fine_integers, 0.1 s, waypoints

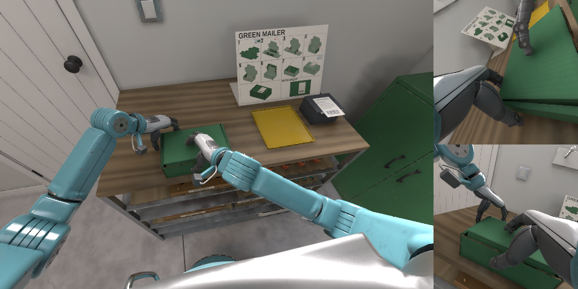R 444 4 85, 26 47 -84, 95 1 30, 75, tips 15 2 124, 21 92 126, 4 94 125. L 556 84 56, 13 -4 -99, -65 75 -11, 84, tips 15 2 124, 21 -96 126, 5 -96 125. Base. Camera 125 -14 546, 60 -12 -79, -20 -98 0
44401,368,8502,-19504,-21348,-8255,7536,1500,241,12423,2124,9173,12555,412,9382,12510,55611,8442,5634,-10600,28431,-1223,8356,1464,240,12450,2147,-9607,12566,453,-9624,12531,0,0,0

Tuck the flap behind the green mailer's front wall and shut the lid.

44248,290,7291,-19473,-21238,-7969,7421,1541,239,12419,2119,9226,12552,312,8982,12610,55616,8434,5625,-10421,28493,-1157,8247,1473,232,12453,2259,-9426,12600,457,-9644,12531,31,1,-1
